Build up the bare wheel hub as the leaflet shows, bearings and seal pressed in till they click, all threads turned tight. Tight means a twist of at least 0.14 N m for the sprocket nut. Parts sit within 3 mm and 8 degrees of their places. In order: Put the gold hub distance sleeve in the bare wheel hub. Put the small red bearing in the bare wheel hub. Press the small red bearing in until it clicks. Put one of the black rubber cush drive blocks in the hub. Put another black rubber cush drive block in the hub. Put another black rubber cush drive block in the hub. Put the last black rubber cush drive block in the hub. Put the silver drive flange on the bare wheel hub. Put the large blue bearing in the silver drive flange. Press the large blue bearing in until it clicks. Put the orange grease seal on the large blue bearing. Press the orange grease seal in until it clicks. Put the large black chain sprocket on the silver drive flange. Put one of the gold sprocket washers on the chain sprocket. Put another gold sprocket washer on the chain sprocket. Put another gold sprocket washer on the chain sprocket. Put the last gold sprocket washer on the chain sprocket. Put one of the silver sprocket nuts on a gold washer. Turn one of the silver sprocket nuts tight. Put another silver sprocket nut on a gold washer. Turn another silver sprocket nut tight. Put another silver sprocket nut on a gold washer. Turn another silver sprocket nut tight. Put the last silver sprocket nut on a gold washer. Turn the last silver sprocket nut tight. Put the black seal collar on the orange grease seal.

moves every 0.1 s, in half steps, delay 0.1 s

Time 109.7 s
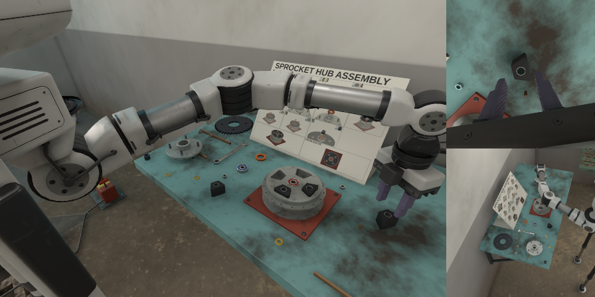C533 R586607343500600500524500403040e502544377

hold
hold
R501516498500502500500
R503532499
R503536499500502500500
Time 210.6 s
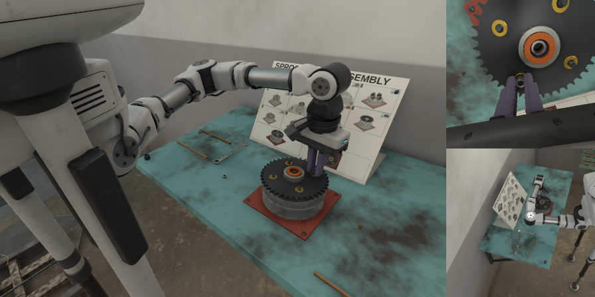C533 R550597367500600500454500589012e482550426

R503500499500612500500
R503500499500612500500
R503500499500604500500
R503500499500568500500
R503498499500528500500
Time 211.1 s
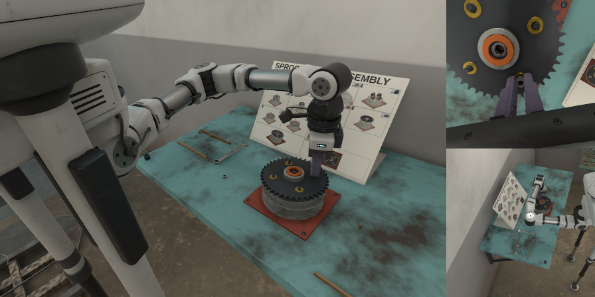C533 R550597367500600500544500590012e482552426

hold
hold
R503498499500500500510
R503498499500500500508e503508499
Re503508499
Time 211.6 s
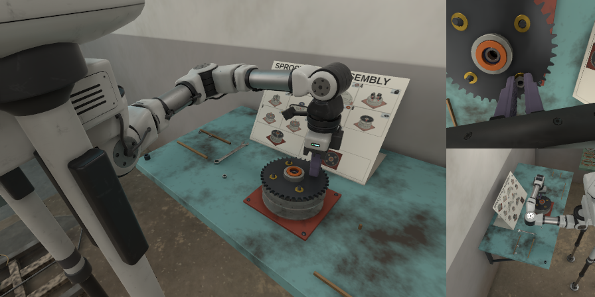C533 R550597367500600500550500587021e482553425

hold
R500502500500492500500
R500500500500454500500
R500500500500412500500
R499498502500390500500
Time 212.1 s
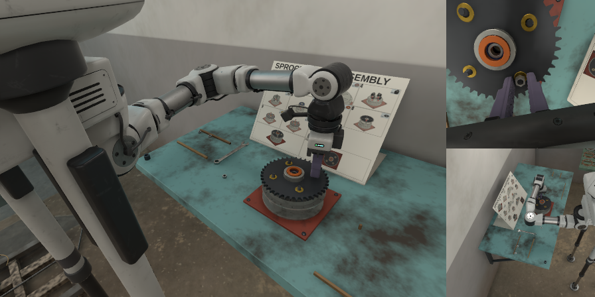C533 R550597367500600500522500598020e482552425

R499500502500386500500
R500500500500384500500
R500500500500384500500
R500500500501386498500
R500500500501386498500
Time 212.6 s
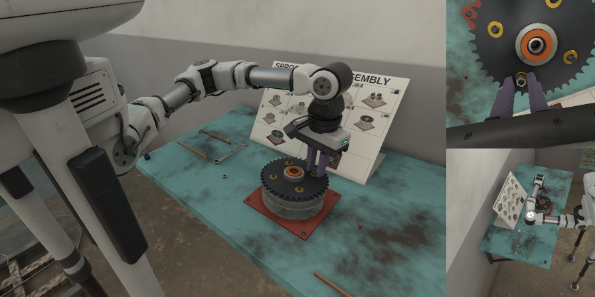C533 R550597367500600500430500571020e482549425

R500498500500384500500
R499498502498384499500e495492502
R499500502500384500500
R500500500500386500500
R501498498501386498500
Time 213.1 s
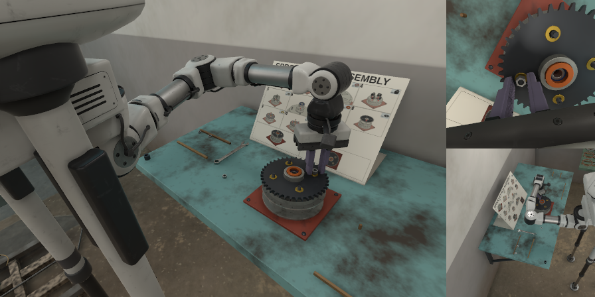C533 R550597367500600500402500478020e481545425

R500500500501386498500
R497500501500384500500
R500500500500384500500
R500500500501384498500e499486497
R500500500501386498500
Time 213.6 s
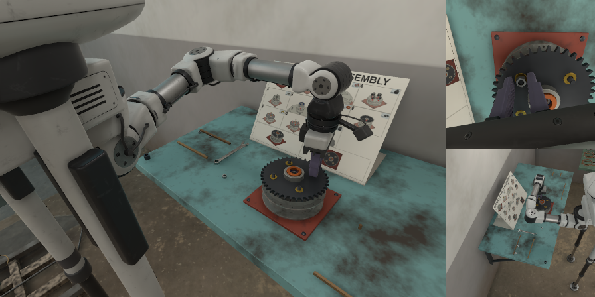C533 R550597367500600500466500406020e480540425

R500498500500386500500
R500498500500384500500
R500500500501384498500
R500500500501386498500
R500500500500386500500
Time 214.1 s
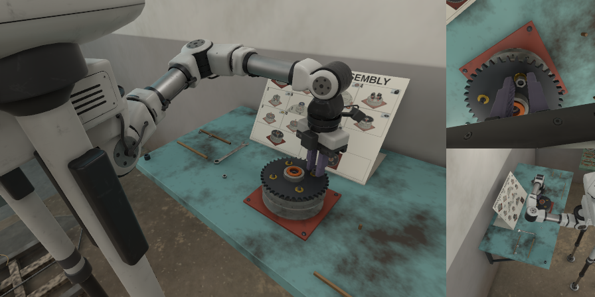C533 R550597367501600501561500421020e480534424

R500500500500384500500
R500500500500384500500
R500498500501392498500e496478495
R500498500501430498500
R500500500500472500500
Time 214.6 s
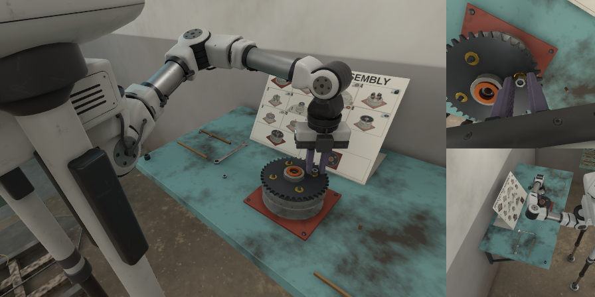C533 R550596367501600500600499499020e479529422

hold
hold
hold
R500500500500500500480
hold
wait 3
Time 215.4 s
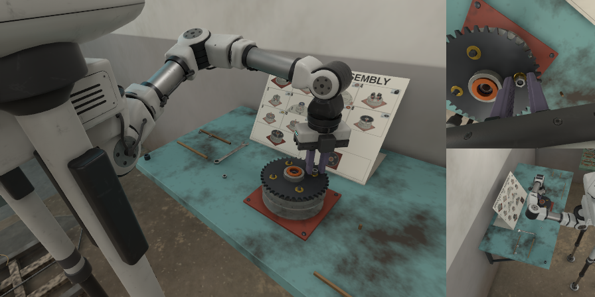C533 R550597367500600500600500501015e479529422

hold
R500500500500524500500
R500500500500566500500
R500500500500600500500
R500500500500612500500
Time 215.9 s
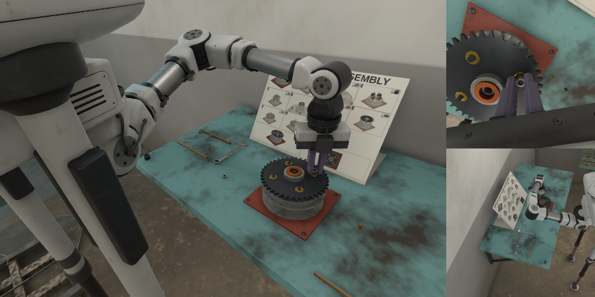C533 R550597367500600500596500472012e479531423

R500500500500614500500
R500500500499614502500
R500500500499614502500
R500500500499614502500e503530506
R500500500499614502500
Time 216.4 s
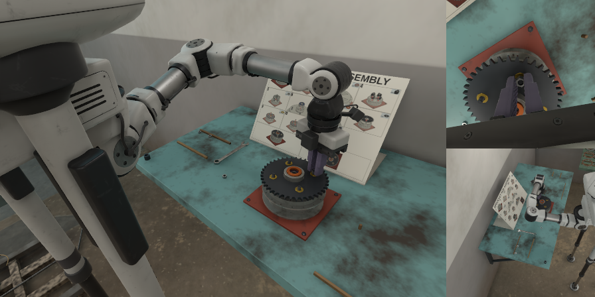C533 R550597367501600500529500404012e480538425

R500500500499614502500
R500500500499614502500
R500500500500614500500
R500500500500614500500
R500500500499616502500
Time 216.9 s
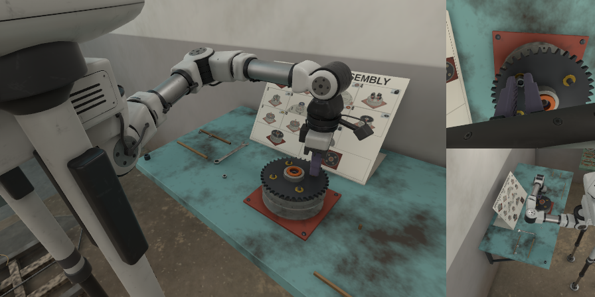C533 R550597367501600500435501424012e480543425

R500500500499616502500
R500500500499614502500e504522500
R502500501500614500500
R502500501500614500500
R502500501500614500500
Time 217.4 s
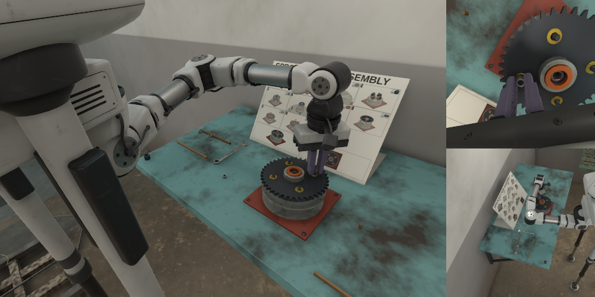C533 R550597367501600500401501514012e481547426

R502500501502614501500
R502500501502614501500
R502500501499614502500e505516498
R502500501499614502500
R503500499500614500500
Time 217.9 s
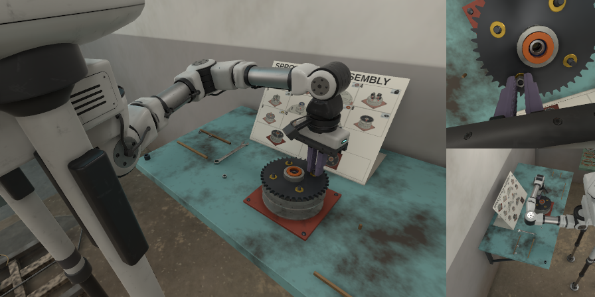C533 R550597367500600500458501591012e482551426

R503500499500614500500
R503500499500614500500
R503500499500590500500
R503500499500548500500
hold
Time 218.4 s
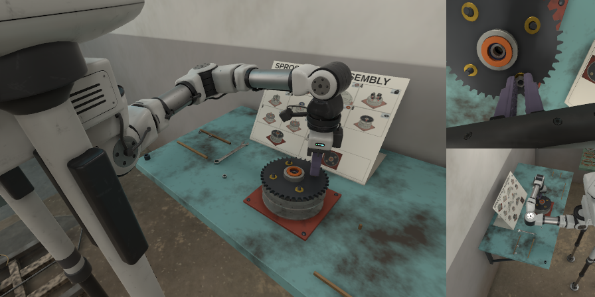C533 R550597367500600500544500590012e482552426

hold
hold
R503500499501500498510
R503500499501500498508
hold
R503500499500498500500
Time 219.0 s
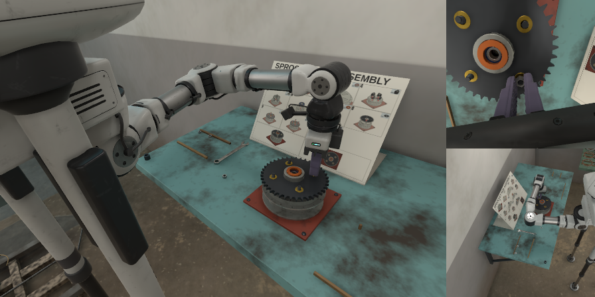C533 R550597367500600500547500588012e482552426

hold
hold
R500500500500476500500e500502500
R500500500500434500500
R500500500500398500500
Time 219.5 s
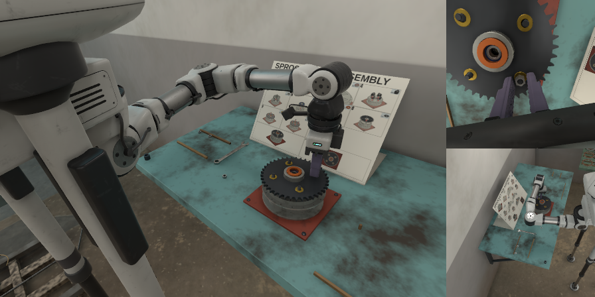C533 R550597367500600500536500593020e482552425

R500498500501386498500e496494503
R500500500501384498500
R500500500500386500500
R500500500500386500500
R500500500500384500500
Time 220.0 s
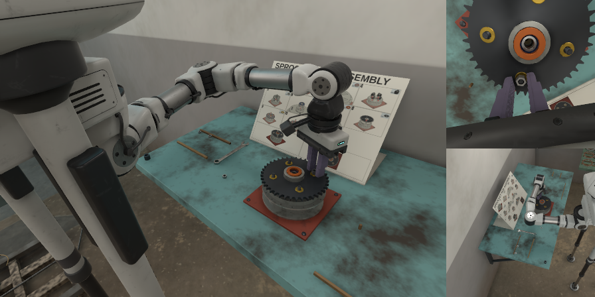C533 R550597367500600500442500582020e482550425

R498500499500384500500
R500500500498384499500
R500500500501386498500
R499500502501386498500
R500500500500386500500
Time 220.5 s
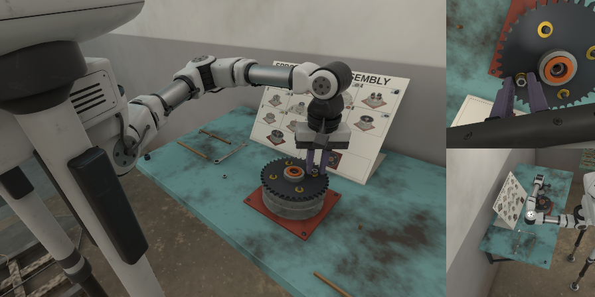C533 R550597367500600500400500495020e481545425

R500500500498384499500e498492499
R500500500500384500500
R500500500501384498500
R500500500501386498500
R500500500500386500500
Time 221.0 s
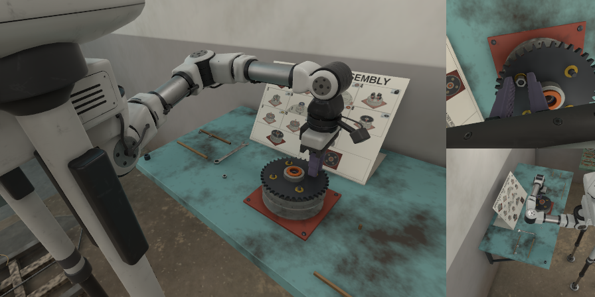C533 R550597367501600500451501413020e480541425

R500500500500384500500
R500500500500384500500
R500500500501386498500
R500500500501386498500
R500500500500384500500e497482496
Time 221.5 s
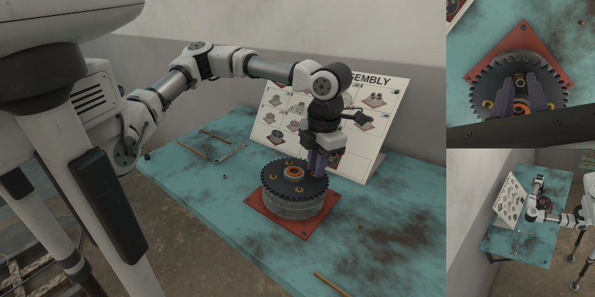C533 R550597367500600500547500412020e480535424

R500500500500384500500
R499500502500384500500
R500498500501386498500
R500500500501410498500
R500500500500452500500
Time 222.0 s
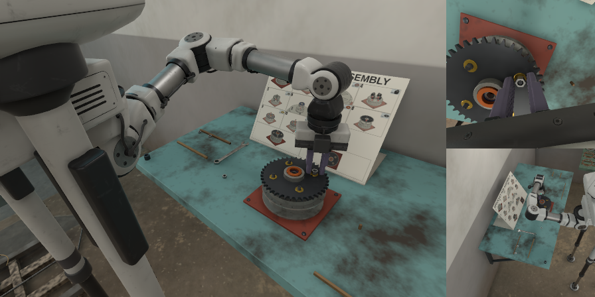C533 R550597367501600500600500492020e479529422

hold
hold
hold
R500500500500500500480
hold
hold
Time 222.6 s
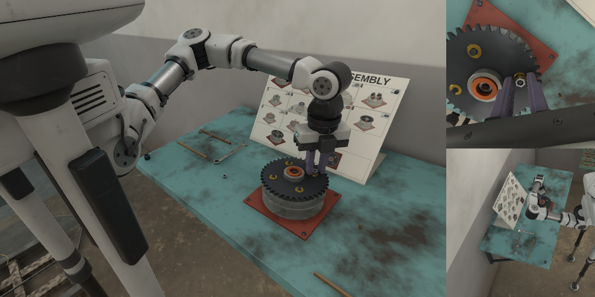C533 R550597367500600500600500505020e479529422

hold
hold
hold
R500500500500524500500
R500500500500568500500
R500500500500602500500
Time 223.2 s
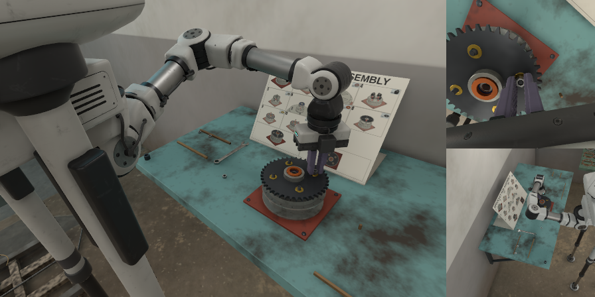C533 R550597367500600500600500494012e479530423

R500500500500614500500e504534509
R500500500500614500500
R500500500499614502500
R500500500499616502500
R500500500499616502500
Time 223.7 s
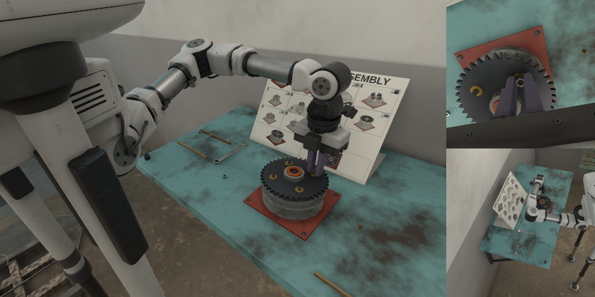C533 R550597367501600500550500413012e480537424

R500500500499616502500
R500500500500614500500
R500500500500614500500
R500500500499616502500e503526504
R500500500499616502500
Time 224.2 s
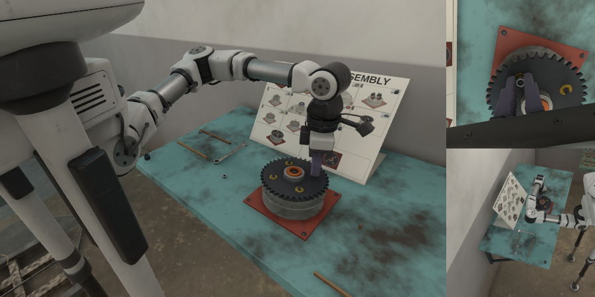C533 R550597367501600500453500412012e480542425

R500500500500616500500
R500500500500616500500
R500500500500616500500
R500500500502614501500
R502500501502614501500
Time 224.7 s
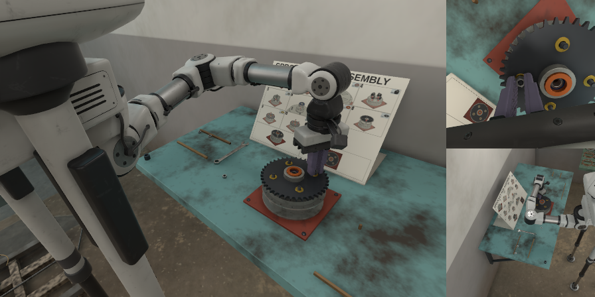C533 R550597367501600500400501493012e481546426

R502500501499616502500e505518498
R502500501499616502500
R502500501500616500500
R502500501500614500500
R502500501500614500500
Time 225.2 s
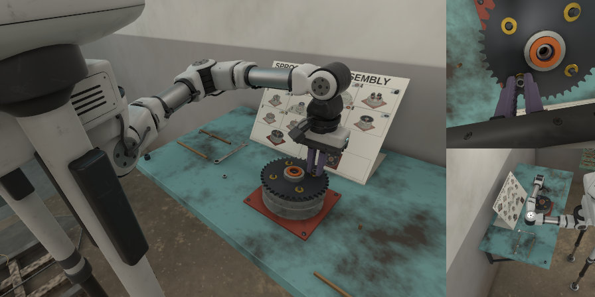C533 R550597367500600500441500581012e481550426

R503500499500616500500
R503500499500616500500e506512497
R503500499500616500500
R503500499500592500500
R503500499500548500500
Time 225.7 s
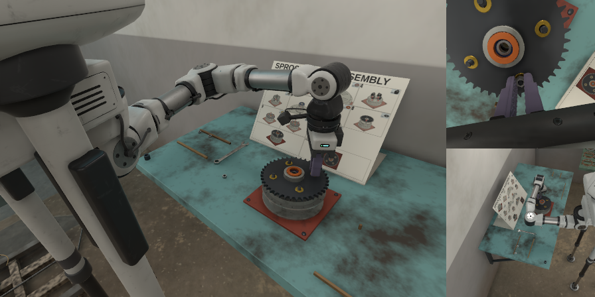C533 R550597367500600500536500593012e482553426

hold
hold
R503500499500500500510
R503500499500500500508
hold
hold
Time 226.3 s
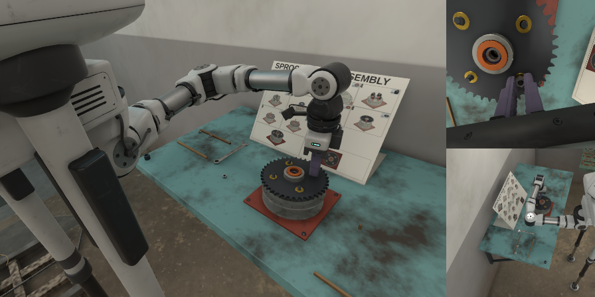C533 R550597367500600500548500588021e482553426

R501500498500492500500
R500500500500454500500
R500500500500414500500e500496500
R500500500501390498500
R500500500501386498500
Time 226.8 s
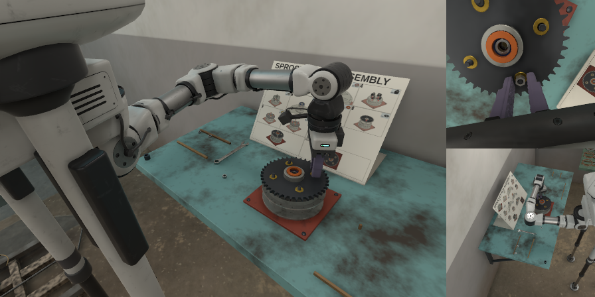C533 R550597367500600500500500600020e482552425

R500500500500384500500
R499500502500384500500
R500500500500384500500
R498500499500386500500e497492501
R500500500498386499500
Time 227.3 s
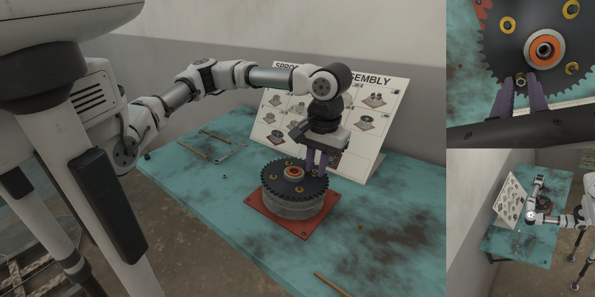C533 R550597367500600500416500554020e482548425

R500500500501384498500
R500500500501384498500
R500500500500386500500
R499500502498386499500e498490499
R500500500500384500500
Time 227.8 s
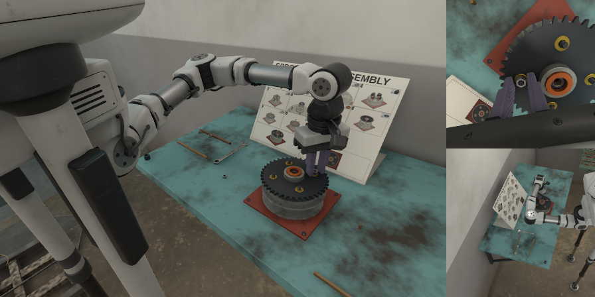C533 R550597367500600500409500457020e481545425

R500500500500384500500
R500500500501384498500
R500500500501384498500
R500500500500386500500
R500500500498386499500e496484498
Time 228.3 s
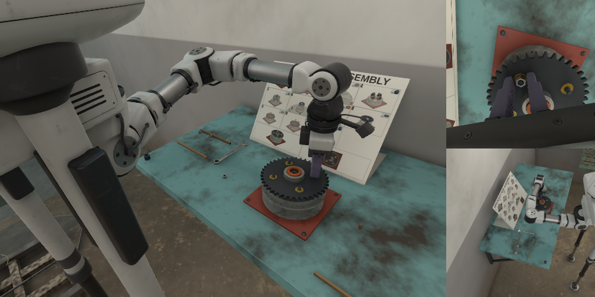C533 R550597367500600500488500401020e480540425

R500500500501386498500
R500500500501384498500
R500498500500384500500
R500500500500384500500e497482496
R500500500500386500500
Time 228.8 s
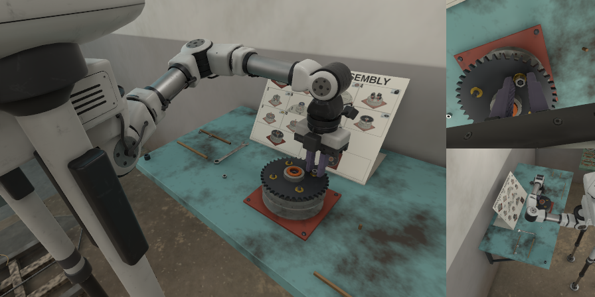C533 R550597367500600500578500437020e480535424

R500500500500386500500
R500498500500392500500
R500500500500430500500
R500500500500472500500
R500500500
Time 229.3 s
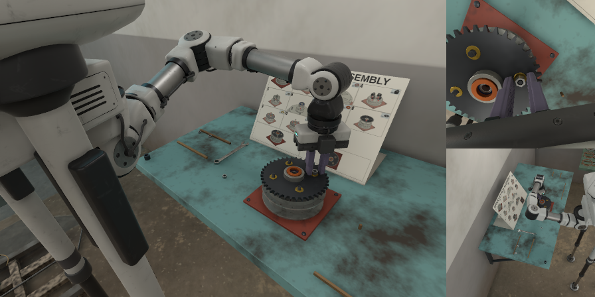C533 R550597367500600500600500503020e479530423

hold
R500500500500500500500
hold
R500500500500500500480
hold
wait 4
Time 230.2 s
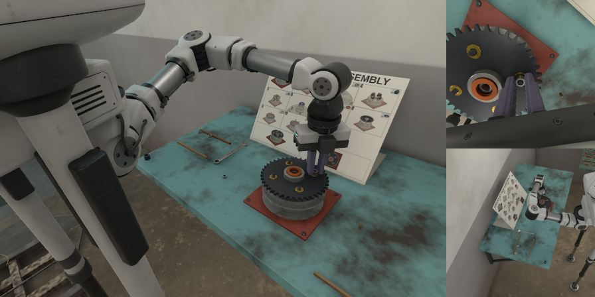C533 R550597367500600500600500503012e479530423

R500500500500524500500
R500500500500566500500
R500500500500600500500
R500500500500614500500
R500500500500616500500e502532508
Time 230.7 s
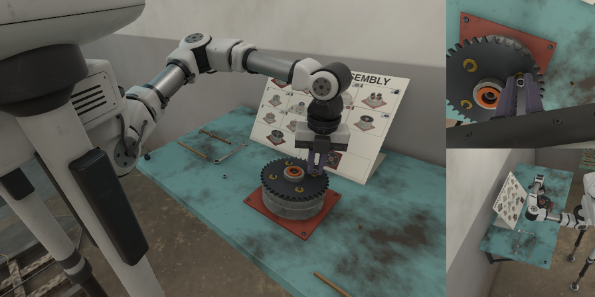C533 R550597367500600500590500456012e479534424

R500500500500616500500
R500500500499616502500
R500500500499614502500
R500500500499614502500
R500500500499616502500
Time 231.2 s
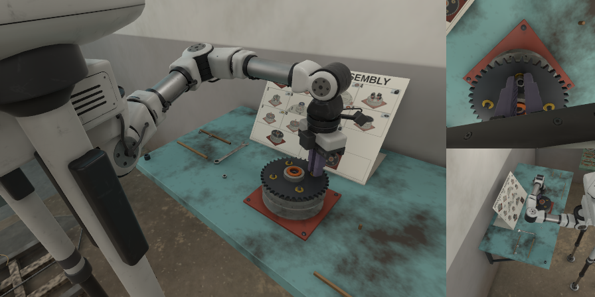C533 R550597367501600500510500401012e480540425

R500500500499616502500
R500500500499616502500
R500500500499616502500
R500500500499616502500
R500500500499614502500e504524502
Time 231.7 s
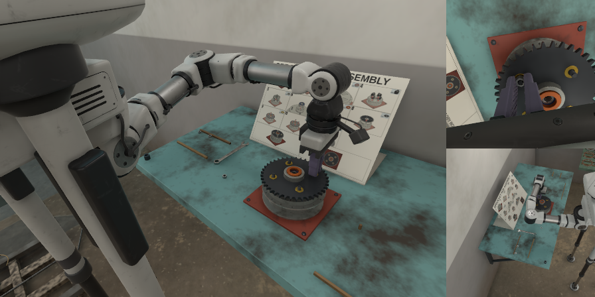C533 R550597367501600500421501439012e481544425

R500500500499614502500
R501500498499616502500
R501500498499616502500
R500500500500616500500
R500500500500614500500
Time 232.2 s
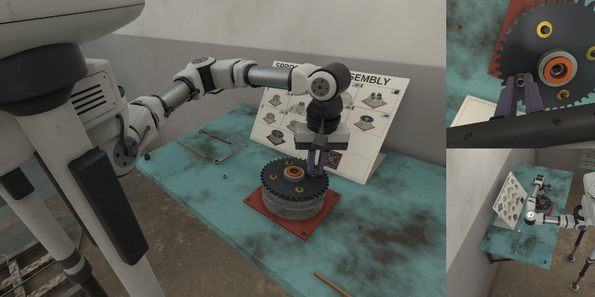C533 R550597367501600500406501534012e481549426

R500500500501614503500
R501500498501616503500
R501500498500616500500
R501500498500616500500e502520501
R500500500500616500500
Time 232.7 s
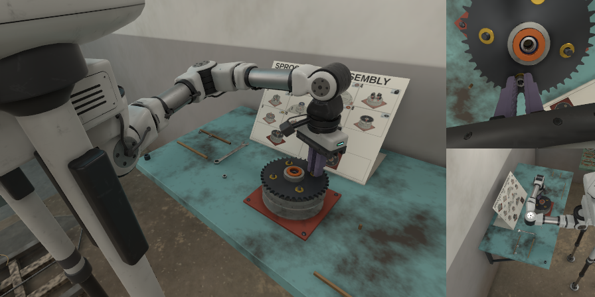C533 R550597367501600500479500598012e482552426

R501500498500616500500
R501500498500590500500
R501500498500548500500
hold
hold
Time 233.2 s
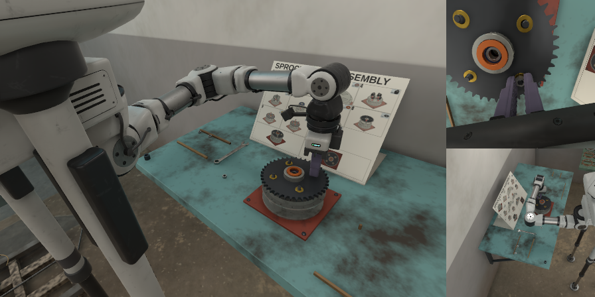C533 R550597367501600500548500587012e482553426

hold
R501500498500500500510
R501500498500500500508
hold
hold
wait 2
